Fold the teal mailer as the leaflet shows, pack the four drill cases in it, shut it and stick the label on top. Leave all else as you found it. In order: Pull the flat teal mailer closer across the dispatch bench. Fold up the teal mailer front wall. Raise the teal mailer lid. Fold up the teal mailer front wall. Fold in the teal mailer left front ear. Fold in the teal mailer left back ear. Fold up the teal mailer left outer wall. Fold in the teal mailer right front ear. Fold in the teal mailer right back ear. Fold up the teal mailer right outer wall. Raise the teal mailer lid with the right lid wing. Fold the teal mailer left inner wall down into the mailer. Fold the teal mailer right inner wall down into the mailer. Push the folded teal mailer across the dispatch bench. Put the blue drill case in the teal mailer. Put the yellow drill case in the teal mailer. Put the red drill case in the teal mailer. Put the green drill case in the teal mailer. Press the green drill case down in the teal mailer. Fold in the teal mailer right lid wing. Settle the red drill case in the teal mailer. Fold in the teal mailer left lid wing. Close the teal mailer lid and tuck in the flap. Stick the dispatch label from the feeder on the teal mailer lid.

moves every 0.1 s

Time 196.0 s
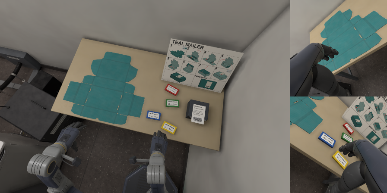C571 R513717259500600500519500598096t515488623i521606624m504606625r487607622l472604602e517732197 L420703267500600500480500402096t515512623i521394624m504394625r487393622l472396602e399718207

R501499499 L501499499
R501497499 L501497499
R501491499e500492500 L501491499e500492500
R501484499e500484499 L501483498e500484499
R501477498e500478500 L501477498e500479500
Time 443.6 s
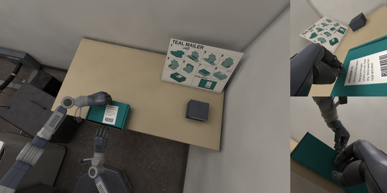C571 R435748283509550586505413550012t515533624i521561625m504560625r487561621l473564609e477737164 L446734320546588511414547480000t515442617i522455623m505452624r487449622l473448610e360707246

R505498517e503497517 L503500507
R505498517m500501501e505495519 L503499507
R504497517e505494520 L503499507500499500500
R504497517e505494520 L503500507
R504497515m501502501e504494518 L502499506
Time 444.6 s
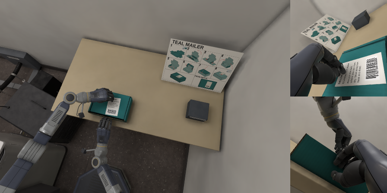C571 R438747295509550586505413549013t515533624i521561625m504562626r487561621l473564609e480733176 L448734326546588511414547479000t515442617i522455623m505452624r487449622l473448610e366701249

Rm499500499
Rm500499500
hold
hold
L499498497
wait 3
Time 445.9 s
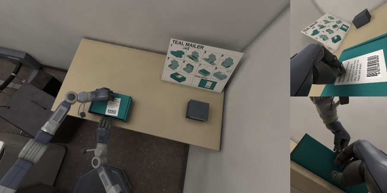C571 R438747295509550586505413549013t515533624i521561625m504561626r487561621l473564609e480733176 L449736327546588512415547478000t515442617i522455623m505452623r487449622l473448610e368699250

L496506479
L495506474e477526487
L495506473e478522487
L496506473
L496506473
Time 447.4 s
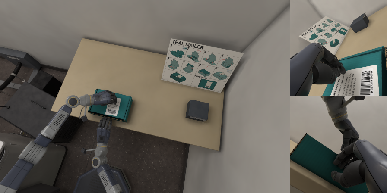C571 R438747295509550586505413549013t515533624i521561625m504561626r487561621l473564609e480734176 L454732322546588511414547478000t515442617i522455623m505452624r487449622l473448610e367702248

L507514511
L502511502
L498506493
L495506482
L494506476
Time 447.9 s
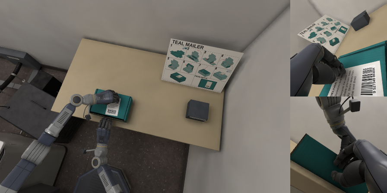C571 R438747295509550586505413549013t515533624i521561625m504561626r487561621l473564609e480734176 L456736323546588512415548478000t515442617i522455623m505452623r487449622l473448610e370702248

L494506473e476526488
L495506473e478521489
L495506473
L495506473
L496506473
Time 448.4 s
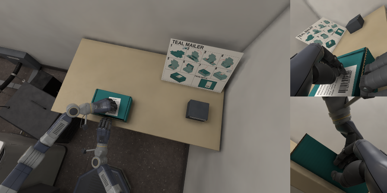C571 R438747295509550586505413549013t515533624i521561625m504561626r487561621l473564609e480734176 L454737311546588513415548478000t515442617i522455623m505452623r487449622l473448610e358714241

L497503479
L498500488
L497487495t505482488i497515492m500508496
Rt500499500 L495471500t505479485i496517491m500509495
R498499486 L485465505t504484490i497513493m500506496r500498500l500498500
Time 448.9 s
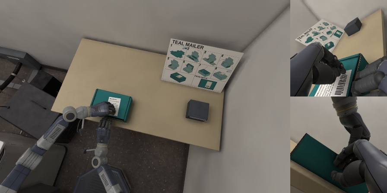C571 R438747295509550586505413549013t515533624i521561625m504561625r487561621l473564609e480734176 L452731305546588512415547478000t515442617i522455623m506452624r487449622l473448610e355715240

R496497470t500498500i500502500m500502500r500502500l500502500e495508469 L471471508t502499500i498504498m499501499
R505488468t500496500i500504500m500504500r500504500l500504500e501505466 L462476510t500522506i499488501m499488501r500491500l498490500
R520478475500500500500t500499500i500501500m500502500r500502500l500501500e511500469 L460479511t500529507i501483502m499483502l499489500
R530474482t500494500i500506500m500506500r500506500l500506500e519496475 L461480512500500500500t500526507i500486502m500488502r500492500l500493500
R535472485t500498500i500502500m500502500r500502500l500502500e525491480 L461481513t501531509i501482504m500489503r500493500l501494500
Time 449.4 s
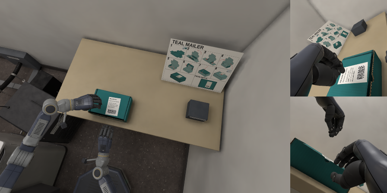C571 R444739282509550586505413550020t515529624i521564625m504565625r487565621l473567609e483735159 L432718311546588512415547478000t514442615i522452621m504448622r487440622l472437610e346712243

R535471485t500492500i500508500m500508500r500508500l500508500e528488482 L460480513m500486504r500493500l501494500
R534470484e528486483 L460480513t501539510i501476505m500477504r500489500l500489500
R525478488 L470485509t501543510i502472506m500473504r500488500l500485500
R510490495 L487493502t501543510i500469506r500487500
R502498499 Lt501517501i498486501m500492500r500492500l500493499
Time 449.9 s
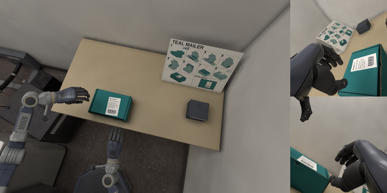C571 R459727276509550586505413550036t515522624i521572625m504573626r487573621l473575610e495729152 L415709317546588512415547478043t515481624i523426626m504422625r487423622l472420610e339707245

hold
hold
hold
hold
hold
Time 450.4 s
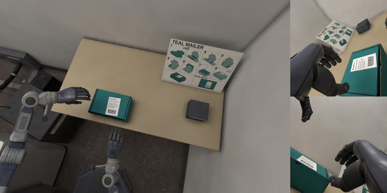C571 R459727276509550586505413550036t515522624i521572625m504573626r487573621l473575609e495729152 L416709317546588512415547478052t515487624i521420626m504420625r487419622l472417609e339707245

hold
hold
hold
hold
hold
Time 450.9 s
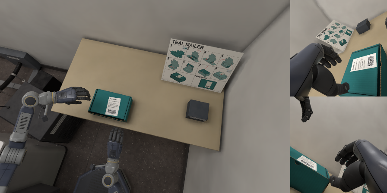C571 R459727276509550586505413550036t515522624i521572625m504573626r487573621l473575609e495730152 L416710317545588512415547478052t515487624i521420626m504420625r487419622l472417609e339707245

done
